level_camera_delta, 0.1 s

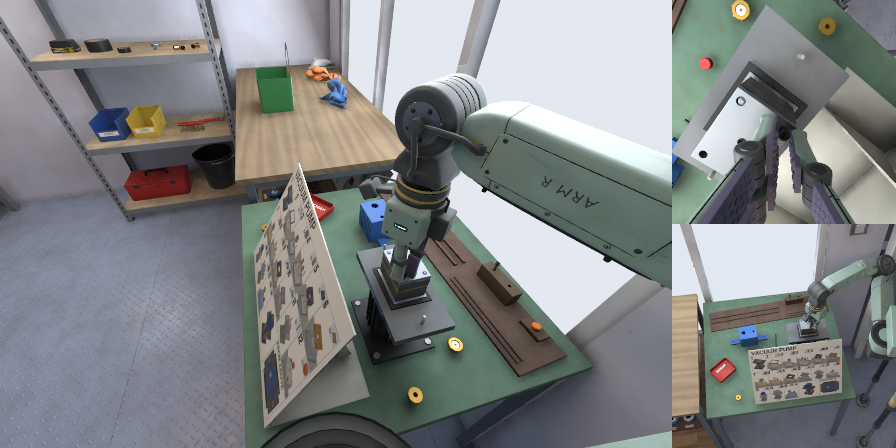R 105 353 284, 0 100 0, -62 -1 -79, 8. Base. Head 0 42. Camera 585, 0 67 74, 100 0 0

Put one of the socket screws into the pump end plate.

R503500502500560499492 B500500500
